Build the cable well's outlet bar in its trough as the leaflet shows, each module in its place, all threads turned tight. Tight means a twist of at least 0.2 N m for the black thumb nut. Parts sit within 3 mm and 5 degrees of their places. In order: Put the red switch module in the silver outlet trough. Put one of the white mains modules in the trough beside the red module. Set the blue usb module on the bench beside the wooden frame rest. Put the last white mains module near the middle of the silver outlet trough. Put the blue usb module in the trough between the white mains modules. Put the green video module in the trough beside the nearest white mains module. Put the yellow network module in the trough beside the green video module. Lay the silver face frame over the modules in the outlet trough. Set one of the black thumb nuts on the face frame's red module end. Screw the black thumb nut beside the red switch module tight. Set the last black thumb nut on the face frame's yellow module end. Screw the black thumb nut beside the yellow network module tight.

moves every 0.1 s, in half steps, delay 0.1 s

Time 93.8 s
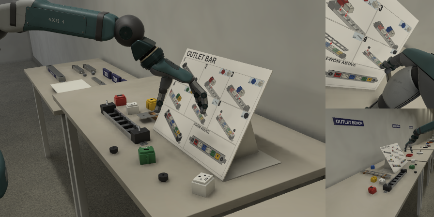C519 R508582483500600499599500489096t515488623i521606624m504606625e391520493

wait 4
Re502492501
Re502486501
R500502500e502484501
Re502484501
Re502482499
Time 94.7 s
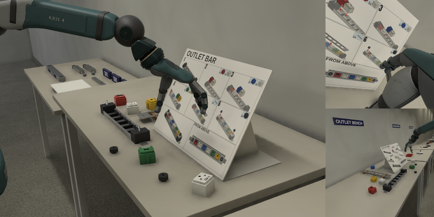C519 R508582483500600499599500489096t515488623i521606624m504606625e392517493

Re502480499
Re504480499
Re504476499
Re504474499
Re506472500
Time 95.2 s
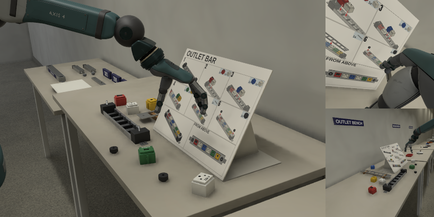C519 R508582483500600499599500489096t515488623i521606624m504606625e393512493

Re506472500
Re509470498
Re509468498
Re511466499
Re511466499
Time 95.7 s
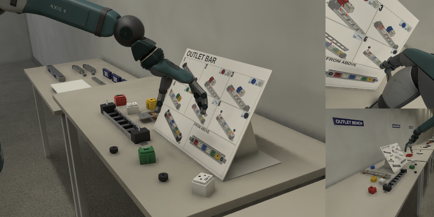C519 R508582483500600499599500489096t515488623i521606624m504606625e395504493

Re513466499
Re513466497
Re513466497
Re515466498
Re515466498
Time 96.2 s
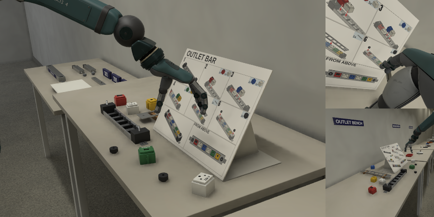C519 R508582483500600499599500489096t515488623i521606624m504606625e398495492

Re515466498
Re517468499
Re517468499
Re517468499
Re517470499
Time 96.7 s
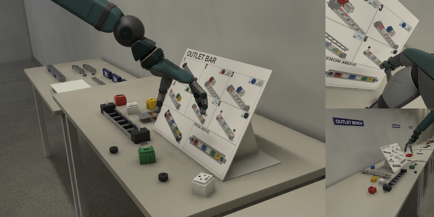C519 R508582483500600499599500489096t515488623i521606624m504606625e402486492

Re517472499
Re517472499
R500500500e519472497
Re519472497
Re519472497
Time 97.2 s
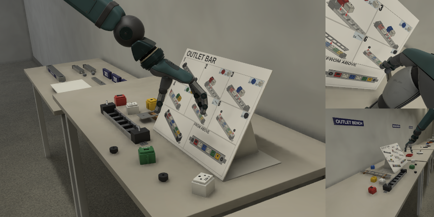C519 R508582483500600499599500489096t515488623i521606624m504606625e407479491

Re519474497
Re519474497
Re519476497
Re519476497
Re519478497
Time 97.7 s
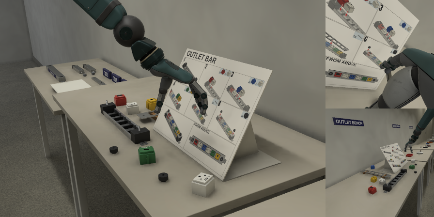C519 R508582483500600499599500489096t515488623i521606624m504606625e412472491

Re519478497
Re519478497
Re519478497
Re519480497
Re519480497
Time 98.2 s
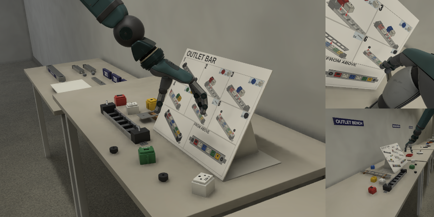C519 R508582483500600499599500489096t515488623i521606624m504606625e417467490

Re519480497
Re519482497
Re517482499
R500498500e515486498
Re513488499
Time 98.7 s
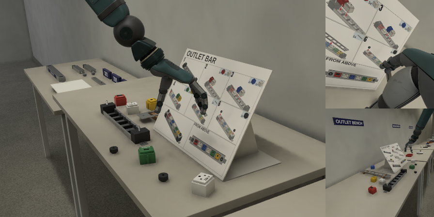C519 R508582483500600499599500489096t515488623i521606624m504606625e422462490

Re511490499
Re511490499
Re509492498
Re509492498
hold
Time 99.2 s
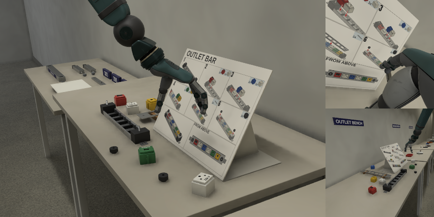C519 R508582483500600499599500489096t515488623i521606624m504606625e425460489

Re504494499
hold
Re504494499
hold
R500498500
